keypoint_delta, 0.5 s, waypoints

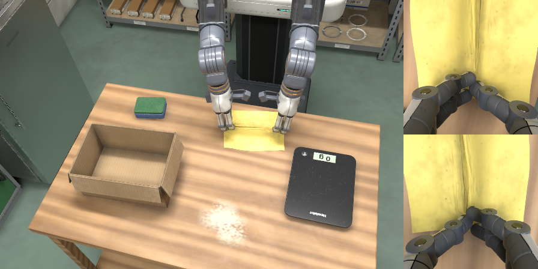R 0 972 735, 14 98 -12, -14 -10 -99, 0, tips 0 -7 147, 12 3 147, -12 7 148. L 149 972 716, -16 98 -8, 12 10 99, 0, tips 0 7 146, 12 -2 147, -12 -5 147. Camera 991, -7 81 58, 100 9 0

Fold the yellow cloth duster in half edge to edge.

R500489500500500500500500500t500529481i500476487m500477487 L500488500500500500500500500t500476486i500520489m500518490
